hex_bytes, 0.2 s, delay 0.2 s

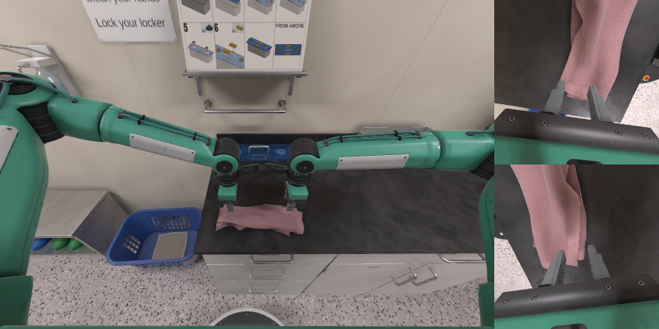R 141 468 336, 0 100 5, 1 -5 100, 36. L -54 466 333, 0 100 5, -1 5 -100, 36. Base. Head 0 41. Camera 537, 0 66 75, 100 0 0

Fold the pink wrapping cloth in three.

7FA7F97FC800800800ACD8078078017EA7FF80AAB2800800800800800
